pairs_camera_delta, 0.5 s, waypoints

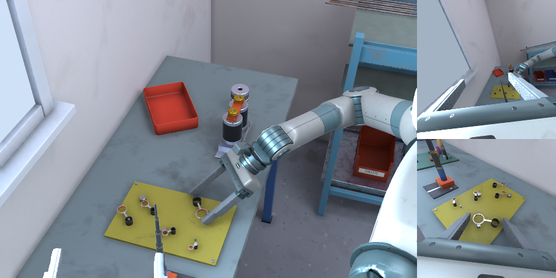R -20 176 1395, -72 64 25, -33 -63 70, 94. L -139 171 729, -10 -53 84, 98 8 17, 128. Base. Camera 1097, 0 -74 -67

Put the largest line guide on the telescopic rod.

R: position x=-1 y=+2 z=+1 rotation rx=+0.1 ry=+0.0 rz=+0.0 grip=-40 | L: position x=+0 y=+0 z=+0 rotation rx=+0.0 ry=+0.0 rz=+0.1 | base forward=+0 left=+0 turn_left=+0.0
